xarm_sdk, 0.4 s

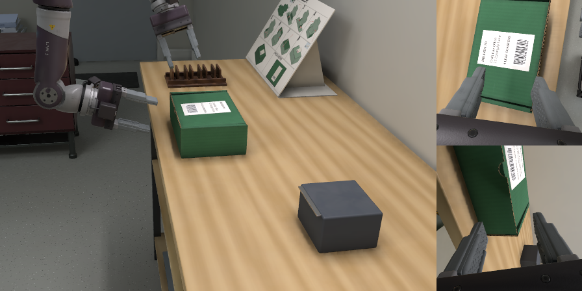R 489 -1 91, 96 -3 -28, 28 0 96, 60. L 592 128 184, 26 -47 -84, -95 1 -30, 60. Base. Camera 399 -1164 571, 20 88 -43, 98 -20 3
right.set_servo_cartesian([489.1, -0.9, 91.0, 106.5, 0.5, 88.6])
right.set_gripper_position(545)
left.set_servo_cartesian([592.1, 127.7, 183.7, -160.3, -26.4, -99.6])
left.set_gripper_position(545)
base.move(0.0, 0.0, 0.0)

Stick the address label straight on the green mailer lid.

finish()
